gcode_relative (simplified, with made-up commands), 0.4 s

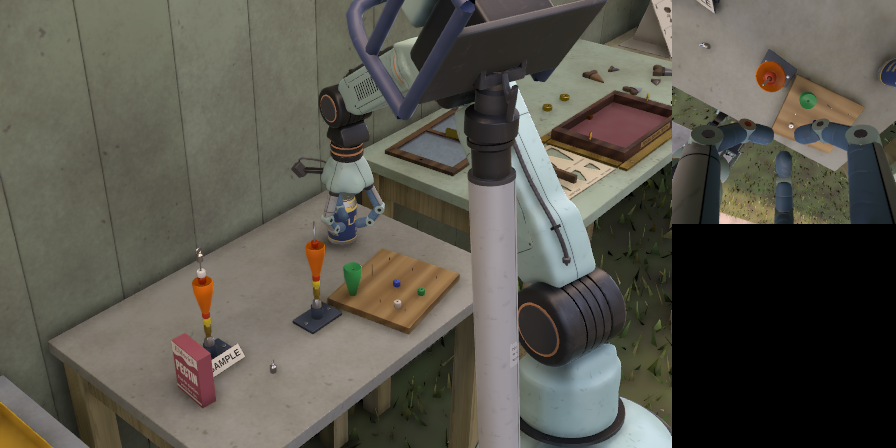R 510 -65 214, 0 0 -100, 16 -99 0, 26, tips 0 -21 133, 18 10 132, -18 11 132. Base. Camera -590 917 1119, 65 -56 -52, -66 -75 -2

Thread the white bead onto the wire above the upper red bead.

G91 G1 X-28.8 Y-38.3 Z-79.3 A0.3 B-0.1 C3.6 S25.7
